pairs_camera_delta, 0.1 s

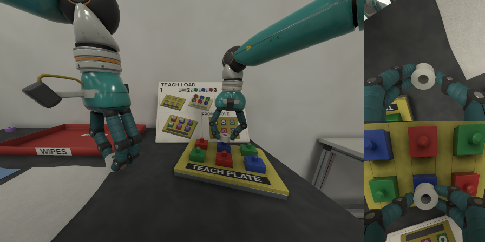R 150 48 416, -3 96 26, -95 -11 28, 27, tips 0 -22 145, 12 23 146, -12 21 146. L -126 67 228, 0 97 25, -87 -12 48, 27, tips 0 23 145, 12 -21 146, -12 -22 147. Base. Head 5 15. Camera 234, 0 -97 -26

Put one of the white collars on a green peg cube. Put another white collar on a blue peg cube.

R: position x=-1 y=+4 z=+1 grip=-15 thumb thumb_x=+0 thumb_y=+17 thumb_z=-7 index index_x=+0 index_y=-15 index_z=-5 middle middle_x=+0 middle_y=-13 middle_z=-5 | L: position x=+0 y=+0 z=+0 grip=-15 thumb thumb_x=+0 thumb_y=-17 thumb_z=-6 index index_x=+0 index_y=+13 index_z=-4 middle middle_x=+0 middle_y=+13 middle_z=-4
